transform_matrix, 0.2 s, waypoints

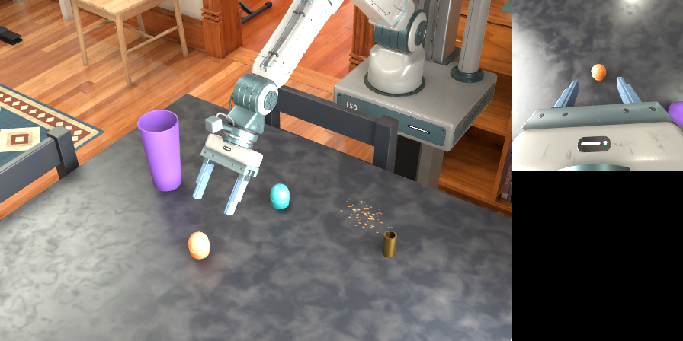R 811 -14 108, 64 -2 -77, -3 -100 0, 72. Camera 1557 680 985, -62 -48 -62, -59 80 -4
matrix: 0.767 -0.030 0.641 0.811 -0.026 -1.000 -0.016 -0.014 0.641 -0.004 -0.768 0.108; gripper: 0.072

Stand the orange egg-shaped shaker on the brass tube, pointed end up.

matrix: 0.764 -0.029 0.644 0.823 -0.025 -1.000 -0.016 -0.017 0.644 -0.004 -0.765 0.092
